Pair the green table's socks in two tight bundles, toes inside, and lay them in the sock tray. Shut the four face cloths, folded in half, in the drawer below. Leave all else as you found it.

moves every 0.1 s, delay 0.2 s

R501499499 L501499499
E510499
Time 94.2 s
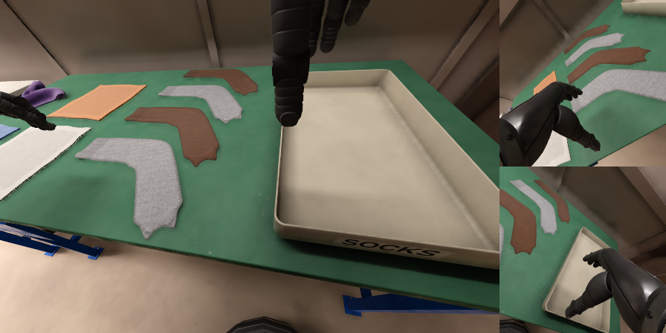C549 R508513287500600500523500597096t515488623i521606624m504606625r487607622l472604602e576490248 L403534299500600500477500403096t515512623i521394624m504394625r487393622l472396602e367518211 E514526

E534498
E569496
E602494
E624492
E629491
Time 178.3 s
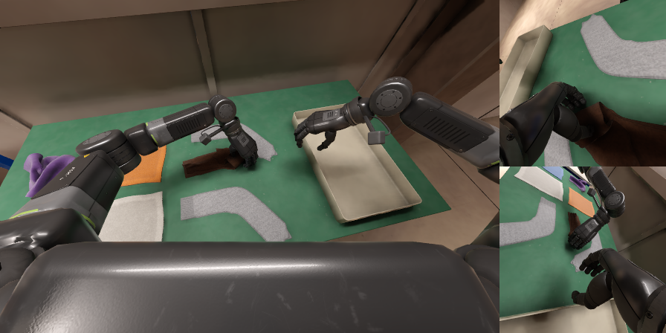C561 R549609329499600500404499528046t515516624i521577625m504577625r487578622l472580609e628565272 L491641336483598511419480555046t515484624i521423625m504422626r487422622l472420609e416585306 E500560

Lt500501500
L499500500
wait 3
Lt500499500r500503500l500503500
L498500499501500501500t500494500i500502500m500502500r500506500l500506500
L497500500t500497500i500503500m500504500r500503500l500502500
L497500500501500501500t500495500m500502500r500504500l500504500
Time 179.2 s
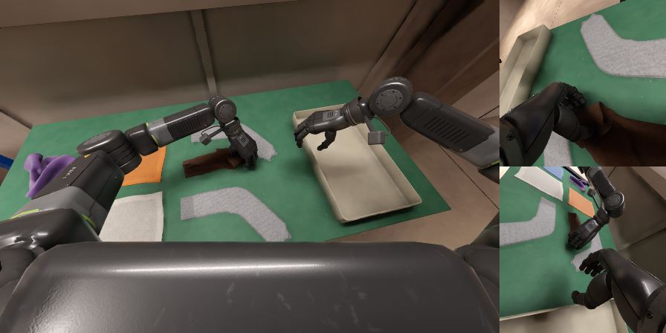C561 R549609329499600500404499528046t515516624i521577625m504577625r487578622l472580609e628565272 L491641336483598511419480555046t515484624i521423625m504422626r487423622l472421609e416586306 E500560

L497499501501500501500t500501500i499500500m500501500r500501500l501500500
L497499500501500502500t500499500i500501500m500501500r500502500l500503500
L497499500502500502500t501488498i500506499m500505499r500504500l500504500
L498500500502500502500t502475494i500513498m500508498
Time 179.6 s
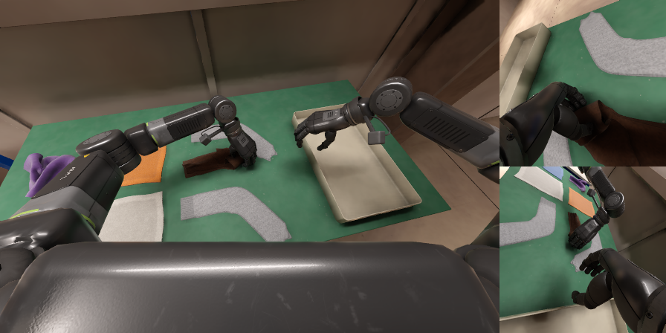C561 R549609329499600500404499528046t515516624i521577625m504577625r487578622l472580609e628565272 L490642337482597513419478555039t515480624i521426625m504425626r487428622l472425609e416585306 E500560

L498500501502500503500t503467489i499518496m500511497r500504500l500504500
L498500500502500503500i499515497m500509498r500504500l500504500
L497500500502500504500t502487495m500507499r500506500l500506500
L497500500503500504500t501491498i500510498r500506500l500505500
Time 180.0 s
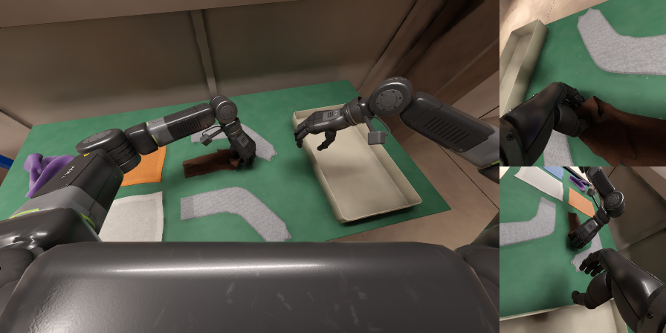C561 R549609329499600500404499528046t515516624i521577625m504577625r487578622l472580609e628565272 L489642337478597515420474554009t516460620i521437624m504433624r488432622l472430609e417585307 E500560

L497500501503500504500t501493498i500509498r500505500l500505500
L497500500503500504500t500494498i500508498m500504500r500504500l500504500
L497500500503500504500t500495499r500504500l500504500
L497500500503500505500t500495499
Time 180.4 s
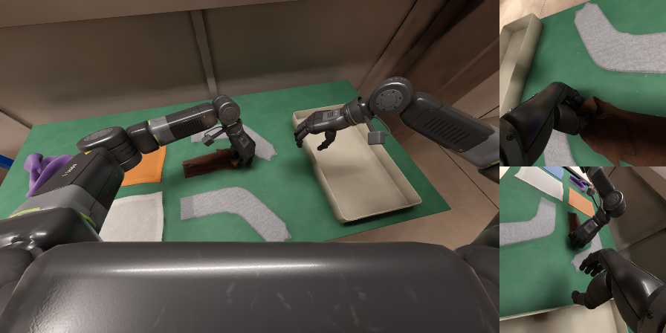C561 R549609329499600500404499528046t515516624i521577625m504577625r487578622l472580609e628565272 L488642338474595518422468553007t516459621i520437625m504437624r487438622l472436610e417584308 E500560

L498500500504500505500t501490497i500509498m501505499
L498500500504500505500t501488496i500510498
L498500500503500505500t501482493i500513496m500506498r500502500l501501500
L498500500502500503500t502475488i499518493m500509496l500502500
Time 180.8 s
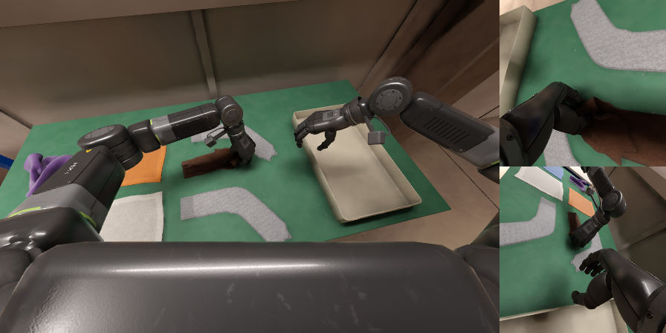C561 R549609329499600500404499528046t515516624i521577625m504577625r487578622l472580609e628565272 L487642338468592522424461552007t516461622i521438625m504439625r487441622l472440609e418583308 E500560

Lt502474487i499518493r500503499
Li499519493m501509496l500502500
hold
L499501500t503474487m501509497r500502500
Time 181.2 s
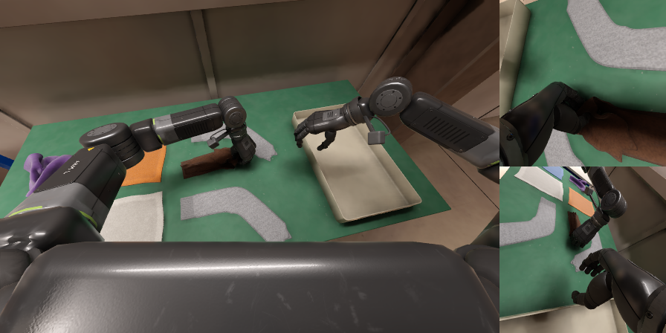C561 R549609329499600500404499528046t515516624i521577625m504577625r487578622l472580609e628565272 L487642338464590525426456550005t517460622i520439625m504440624r487443622l472442609e419582309 E500560

Lm500510497l500501500
Li500520492m500510496r500502500
Lt503473486r500503500l500501500
Li500521492l500501500
hold
Lm501510496
hold
Lt502472486
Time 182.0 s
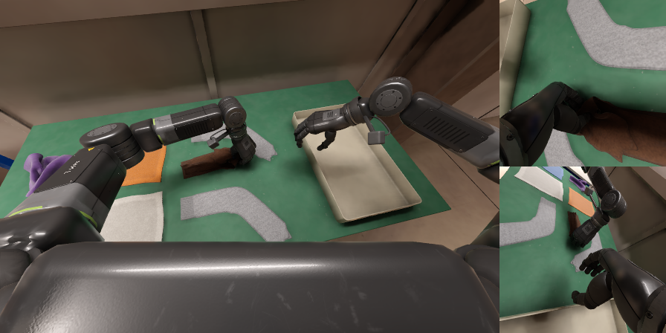C561 R549609329499600500404499528046t515516624i521577625m504577625r487578622l472580609e628565272 L487642339464590525426456550004t517460622i521439626m504442625r487446622l472444610e419582309 E500560

Ll500501500
L499499499m500510495
L498497499499499499500i499521492
L497495500498498497500
L496492501497496495500r501502499
L496489501496494492500t503471486m501510496
L496487500496493491500
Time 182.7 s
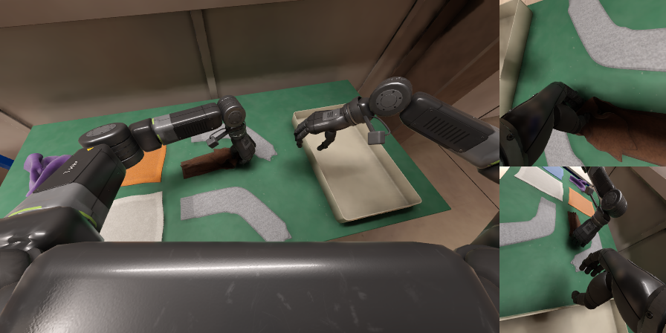C561 R549609329499600500404499528046t515516624i521577625m504577625r487578622l472580609e628565272 L487641338465591523425458550004t517460622i520439626m503442625r487446622l472445609e419582309 E500560

L495488500495492491500i500522491m501511495
L495489500495492490500t503471485r500502499l500501500
R499499498 L494491501496492490500
L493492500496493490500
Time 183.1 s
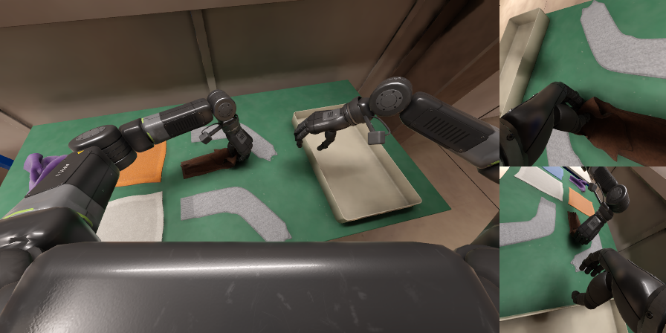C561 R549609329499600500404499528046t515516624i521577625m504577625r487578622l472580609e628565272 L486637339473595515417469546004t517459623i520439626m504442626r488446622l472445609e414582307 E500560

L493492500497493490500r500502500
L493492500496493490500
L493494500496492490500
L492495501496492490500
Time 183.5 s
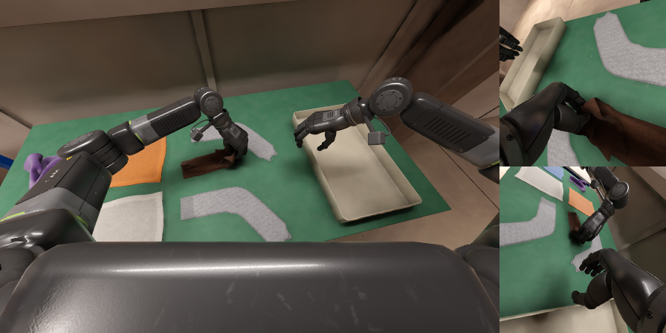C561 R549609329499600500404499528046t515516624i521577625m504577625r487578622l472580609e628565271 L484634339484598508409483538004t517459623i521439626m504442626r487446622l472446609e408584303 E500560

L491496501497492490500
L491496500497493490500
L491497500497493490500
L492498500498493490500
